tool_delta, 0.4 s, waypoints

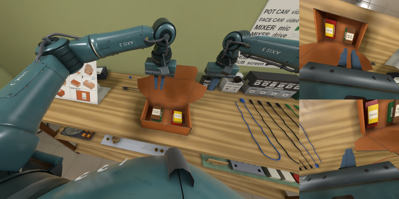R 308 305 399, 0 100 0, -98 1 20, 0. L 42 270 364, 1 100 9, -98 -1 20, 13. Base. Head 12 44. Camera 506, 0 70 72, 100 0 0

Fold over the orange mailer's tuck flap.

R500500500500500500501 L458494407500511499488
